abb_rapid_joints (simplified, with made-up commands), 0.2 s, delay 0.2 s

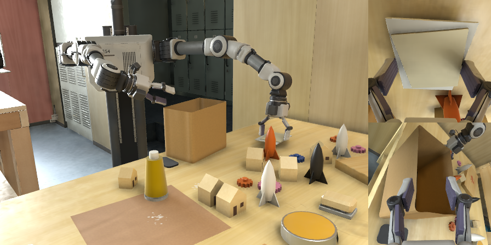R joints 99 -20 26 72 -81 25, 659 179 1010, -27 88 -39, 53 47 71, 50. L joints 101 35 38 4 -60 94, 652 588 820, 10 -12 -99, 77 64 0, 92. Torso joints 624. Camera 1789 81 1225, -95 13 -27, 15 99 -3
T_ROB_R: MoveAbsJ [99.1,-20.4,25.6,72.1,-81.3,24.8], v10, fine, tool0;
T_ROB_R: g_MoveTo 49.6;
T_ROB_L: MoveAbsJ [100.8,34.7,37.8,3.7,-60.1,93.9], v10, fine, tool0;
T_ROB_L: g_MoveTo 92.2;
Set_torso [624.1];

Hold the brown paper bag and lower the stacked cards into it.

T_ROB_L: MoveAbsJ [102.7,35.0,38.6,2.3,-60.9,94.5], v40, fine, tool0;
T_ROB_L: g_MoveTo 91.0;
